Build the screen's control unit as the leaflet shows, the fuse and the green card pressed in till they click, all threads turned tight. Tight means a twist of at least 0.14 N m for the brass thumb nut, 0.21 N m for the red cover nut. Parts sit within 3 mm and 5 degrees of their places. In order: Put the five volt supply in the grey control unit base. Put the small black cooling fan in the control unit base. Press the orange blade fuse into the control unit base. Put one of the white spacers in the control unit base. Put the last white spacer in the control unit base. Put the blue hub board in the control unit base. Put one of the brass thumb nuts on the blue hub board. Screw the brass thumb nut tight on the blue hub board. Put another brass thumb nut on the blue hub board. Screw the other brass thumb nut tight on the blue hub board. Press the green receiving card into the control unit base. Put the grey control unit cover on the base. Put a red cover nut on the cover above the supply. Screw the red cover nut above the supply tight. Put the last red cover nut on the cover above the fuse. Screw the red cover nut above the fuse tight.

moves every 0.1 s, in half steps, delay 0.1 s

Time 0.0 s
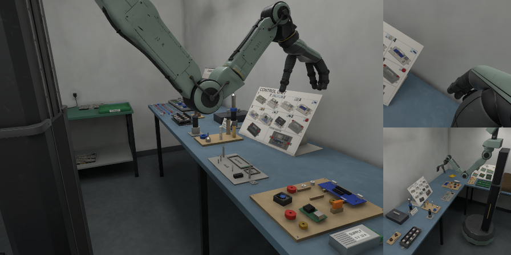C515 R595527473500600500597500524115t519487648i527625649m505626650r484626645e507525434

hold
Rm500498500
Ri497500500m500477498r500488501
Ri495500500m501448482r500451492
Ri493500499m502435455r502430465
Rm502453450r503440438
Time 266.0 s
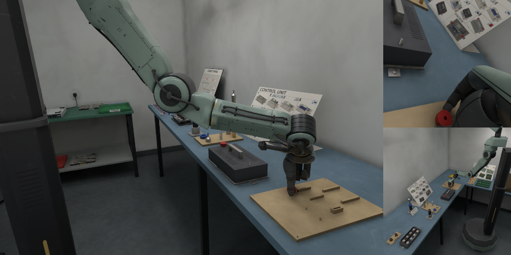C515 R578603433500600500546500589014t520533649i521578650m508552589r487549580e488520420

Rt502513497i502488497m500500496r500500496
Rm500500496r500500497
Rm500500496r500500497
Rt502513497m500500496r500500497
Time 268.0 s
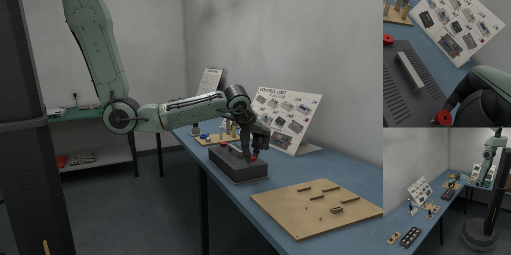C515 R551586460501600500572499569012t520534649i521577650m508554576r487552568e446537433

hold
R500500500
hold
hold
hold
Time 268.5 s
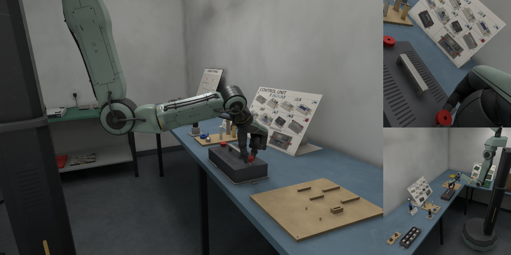C515 R550587462501600500573499568012t520534649i521577650m508554576r487552568e445537433

R500504500
R500508500503498501500
R501510502
R503510501500500500500
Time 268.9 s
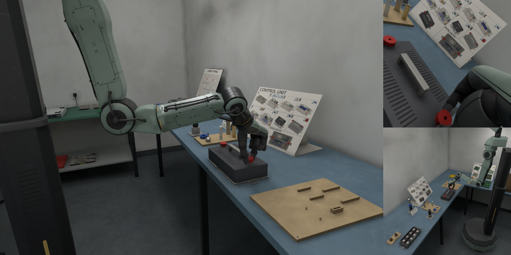C515 R550588462500600501573499569012t520534649i521577650m508554576r487552568e445537433

R500510500
R498512501
R500510500
hold
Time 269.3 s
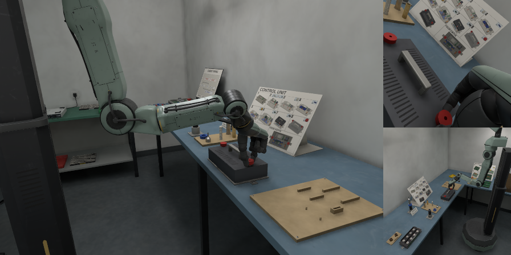C515 R550590462501600501573499569012t520534649i521577650m508554576r487552568e445537433

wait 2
Rt502507499i501494499
Rt500501500i500499500
Rt500499500i500501500
hold
Rt500499500i500501500
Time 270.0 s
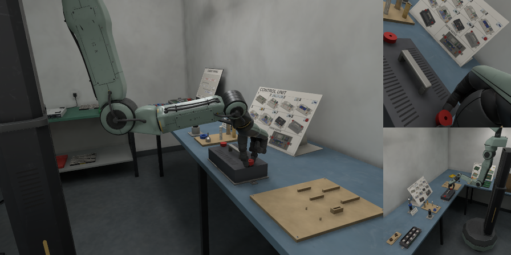C515 R550591462501600501573499569015t520532649i521578650m508554576r487552568e445537433

Rt500499500i500501500
Rt500496500i499505500
Rt500494500i499505500m500499506r500498505
Rt500496500m500500507r500499506
Rm500500507r500499506
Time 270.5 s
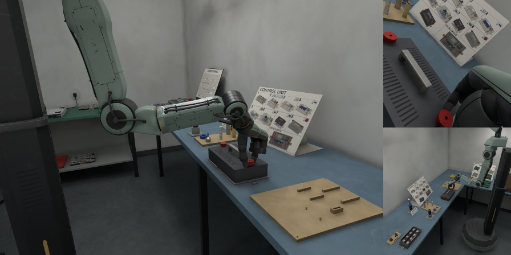C515 R550591462501600501573499569021t520528649i520583650m508553579r487551570e445537433

Ri500501500m500501505r500499506
Rm500500503r500498505
Rm500500503r500498505
Rm500500503
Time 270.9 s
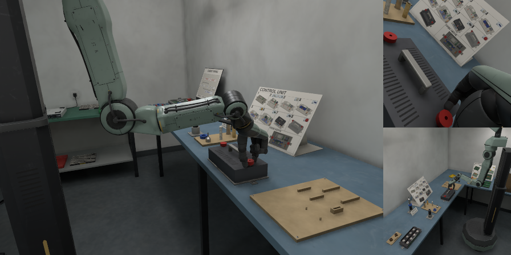C515 R550591462501600501573499569023t520527649i520585650m508553585r487549578e445537433

R501498491
R505494473498500501500m500500502
R503494459
R486496454m500499502
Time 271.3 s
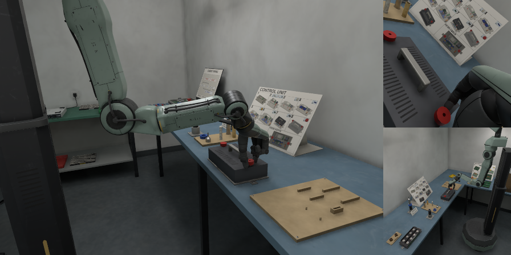C515 R550590459501600500573499568023t520527649i520585650m508553588r487548580e445537433

R472500463
R470500481
R472500499
R474500517
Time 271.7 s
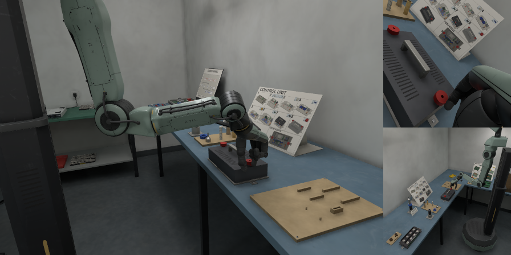C515 R546590451501600501573499568023t520527649i520586650m508552589r487548580e441538432

R475502532i500499500
R476502540501498502500
R483504544i499508501
R502504544i498510501
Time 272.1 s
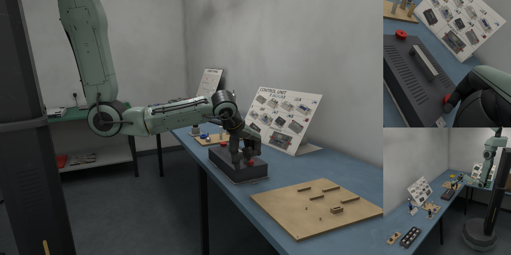C515 R541589455500600500573499568018t520527649i521577649m508552589r487548580e436538432

R518502534i498510501
R525500517i500503500
R525500500i500499500
R522500484
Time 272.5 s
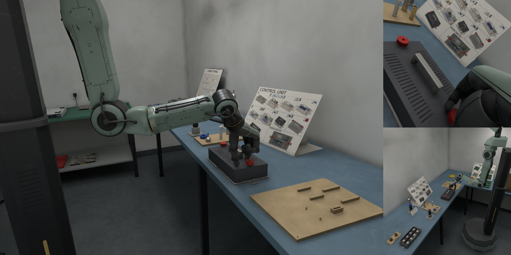C515 R544590462500600500573500569023t520527649i520587650m508552590r487548580e440538433

R522498471i500498500
R522500465
R514500461i500493499
R499502460i500492499
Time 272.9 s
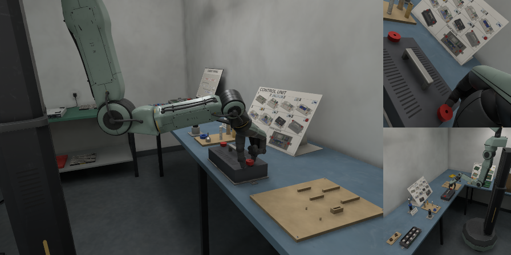C515 R548590458500600500573500569025t520527649i520591651m508552590r487548580e444537433

R484502467i501491499
R473500482i501493499
R472500499i500496500
R476500517
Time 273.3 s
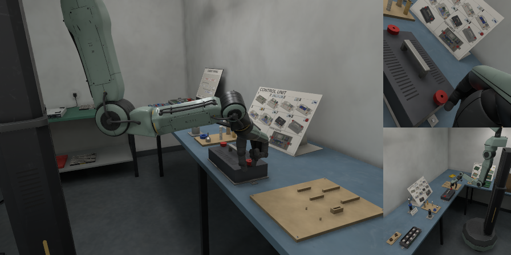C515 R546590451500600501573499568021t520527649i520582649m508552589r487548580e442538432

R476502529i499501501
R477502538i499505501
R487504543i498509501
R502502542i498510501
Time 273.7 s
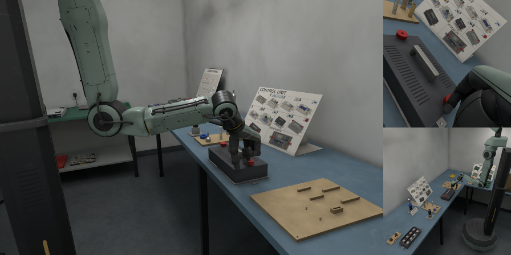C515 R541590456500600500573500568018t520527649i521576649m508552589r487548580e436538432

R517502532i498511501
R525500517i500503500
R525500500
R523500481i500498500
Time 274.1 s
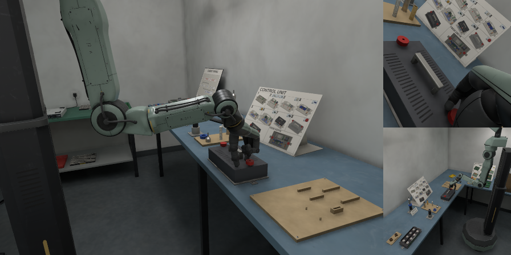C515 R544590462500600500573500569023t520527649i520586650m508552590r487548580e440538433

R522498471
R520500466
R514500461i500493499
R499502460i500492499
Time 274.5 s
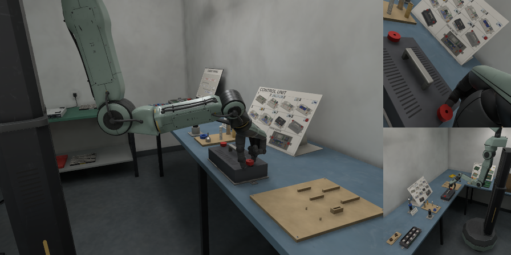C515 R549590457500600500573500569025t520527649i519590651m508552590r487548580e444537432

R484500467i501491499
R475500481
R472500499i500496499
R474500517
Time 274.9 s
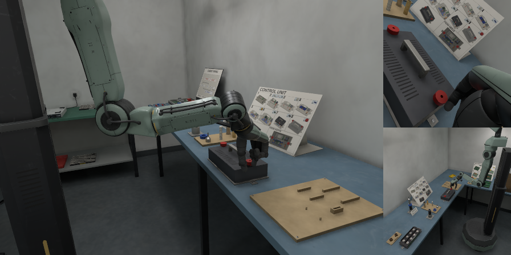C515 R546590451500600501573500568021t520527649i520582650m508552589r487548580e442538432

R476502529
R477502538i499505501
R483504536i498508502
Ri498510502
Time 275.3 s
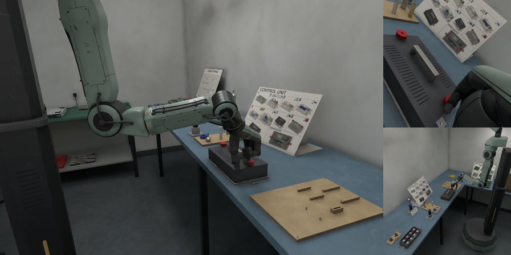C515 R541590456500600500573499568018t520527649i521576648m508552589r487548580e436538432

Ri498509501
Ri499507501
Ri499508501
R506500506i498508501
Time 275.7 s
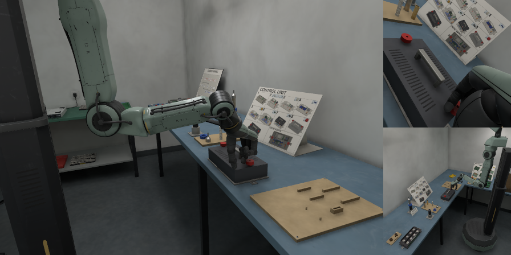C515 R539590458500600500573500569021t520527649i520582650m508552590r487548580e435538433

R512500521i498508501
R520500527
R527498518
R525500500i500498499
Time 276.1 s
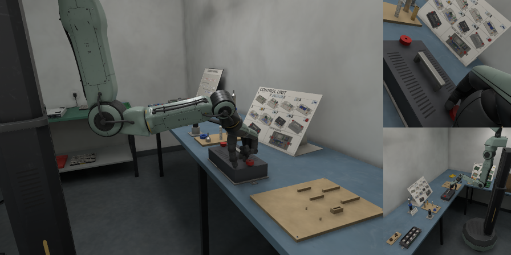C515 R541590462500600500573500569024t520527649i519589651m508552590r487548580e437538433

R523500481i501495499
R522500471
R521500468i500495500
R513500464i500492499
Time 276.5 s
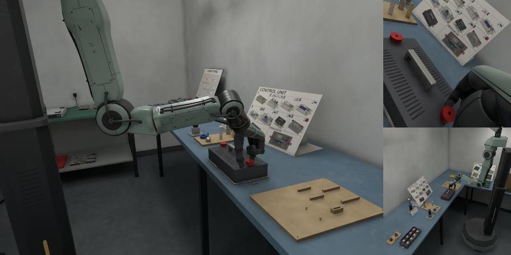C515 R547590459500600501573500569026t520527649i520591651m508552590r487548580e443537433

R499500460i500491499
R484500467i501491499
R473500482i501493499
R472500499
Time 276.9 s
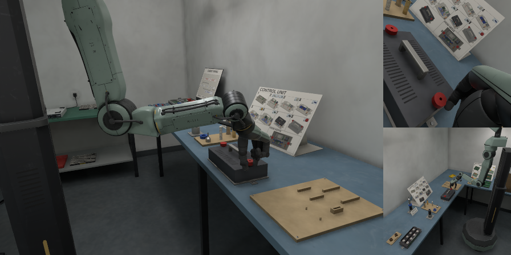C515 R547590451500600501573500569022t520527649i520583650m508552589r487548580e442538432

R474500517
R476502529i500501500
R479504537i499505501
R486504541i498508502
